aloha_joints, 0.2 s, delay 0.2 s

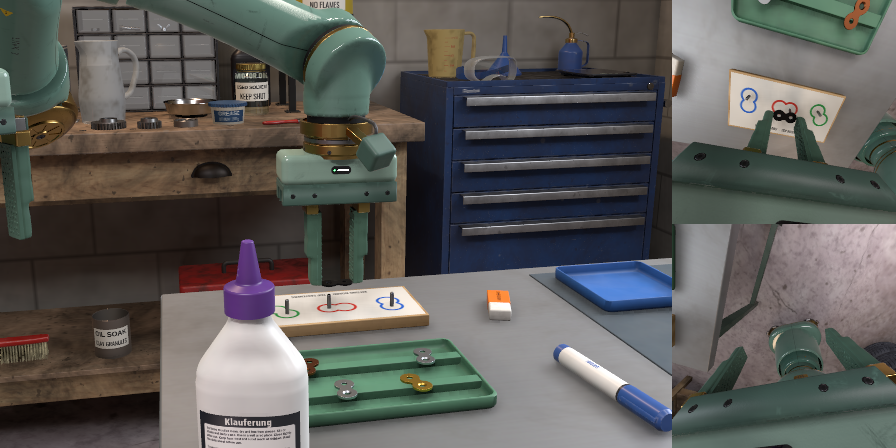R joints 132 12 -92 99 -100 109 -129, 450 5 142, 0 0 -100, 0 -100 0, 110. L joints 144 -24 130 101 36 77 65, 529 347 51, -1 -1 -100, -58 -81 1, 31. Torso joints 179. Camera 1051 -218 297, -66 71 -25, 74 68 -1
[2.509, -0.416, 2.270, 1.768, 0.633, 1.345, 1.129, 0.28, 2.306, 0.218, -1.608, 1.722, -1.741, 1.905, -2.259, 1.00, 0.179]

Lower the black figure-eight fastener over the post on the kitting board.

[2.489, -0.416, 2.274, 1.773, 0.660, 1.325, 1.124, 0.00, 2.306, 0.218, -1.608, 1.722, -1.741, 1.906, -2.259, 1.00, 0.179]
